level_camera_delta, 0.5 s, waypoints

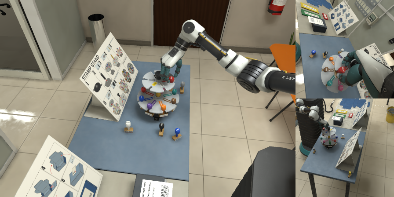R 98 651 785, 0 100 -1, -82 -1 -57, 36, tips 15 21 124, 24 71 125, 7 72 125, -10 40 68, -21 39 59. Base. Camera 888, -1 71 71, 100 1 0

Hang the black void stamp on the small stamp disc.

R488514405499500499499t500500501i500500500m500500500r500500499l500500500 B500500500
